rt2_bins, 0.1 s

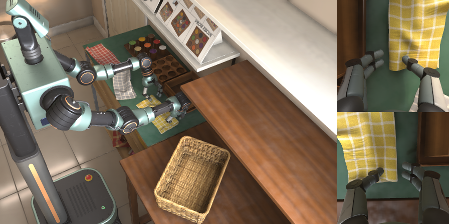R 634 -102 23, 5 31 -95, 99 8 8, 40, tips 0 -29 146, 12 28 147, -12 28 146. L 613 93 24, 10 -30 -95, -99 -9 -8, 40, tips 0 29 145, 12 -28 146, -12 -28 146. Base. Camera -31 -1118 1484, 34 56 -76, 87 -49 3

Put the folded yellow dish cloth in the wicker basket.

0 128 128 128 128 128 128 191 128 129 128 128 127 128 128 127 128 127 128 127 128 128 128 191 128 128 128 128 128 128 128 128 128 128 128 128
